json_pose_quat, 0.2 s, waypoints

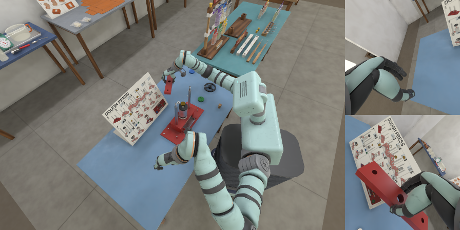R 612 -244 270, -1 -1 -100, 100 8 -1, 34, tips 12 15 105, 16 61 105, 3 61 106. L 498 309 383, 0 0 -100, -93 -37 0, 33, tips 12 -17 104, 17 -62 105, 4 -62 105. Base. Camera 411 485 1019, 14 -53 -83, -98 -19 -5
{"right": {"position": [0.612, -0.244, 0.270], "rotation": [0.000, 0.677, 0.736, -0.004], "gripper": 0.034, "thumb": [0.012, 0.015, 0.105], "index": [0.016, 0.061, 0.105], "middle": [0.003, 0.061, 0.106]}, "left": {"position": [0.498, 0.309, 0.383], "rotation": [0.001, -0.829, 0.559, -0.001], "gripper": 0.033, "thumb": [0.012, -0.017, 0.104], "index": [0.017, -0.062, 0.105], "middle": [0.004, -0.062, 0.105]}, "base": [0.000, 0.000, 0.000]}

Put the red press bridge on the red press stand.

{"right": {"position": [0.608, -0.210, 0.310], "rotation": [-0.003, 0.733, 0.680, -0.001], "gripper": 0.019, "thumb": [0.015, 0.049, 0.093], "index": [0.017, 0.039, 0.098], "middle": [0.004, 0.048, 0.101]}, "left": {"thumb": [0.012, -0.016, 0.104], "index": [0.017, -0.063, 0.105], "middle": [0.004, -0.063, 0.105]}}
